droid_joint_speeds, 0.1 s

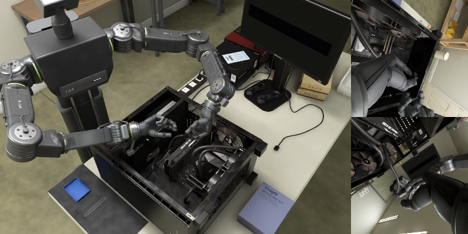R joints 89 16 -116 106 -54 -35 36, 499 166 349, 84 51 17, -49 86 -17, 28, tips 13 19 104, 20 59 105, 5 59 105, -8 34 56, -18 33 50. L joints 70 64 -72 88 127 -62 86, 545 212 345, -6 -100 -7, -38 -4 92, 5, tips 13 -27 104, 13 -51 106, 5 -38 52, -9 -36 47, -18 -35 43. Torso joints 776. Base. Camera 1099 -192 1169, -58 36 -73, 55 83 -2

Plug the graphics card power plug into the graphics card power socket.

[0.00, 0.00, 0.00, 0.00, 0.00, 0.00, 0.00, 0.65, 0.000, 0.000, 0.000, 0.000, 0.000, 0.000, 0.000, 0.000, 0.000, 0.000, 0.000, 0.000, 0.000, 0.000, 0.000, 0.00, 0.00, 0.00, 0.00, 0.00, 0.00, 0.00, 1.00, 0.000, 0.000, 0.000, 0.000, 0.000, 0.000, 0.000, 0.000, 0.000, 0.000, 0.000, 0.000, 0.000, 0.000, 0.000, 0.000, 0.000, 0.000, 0.00]
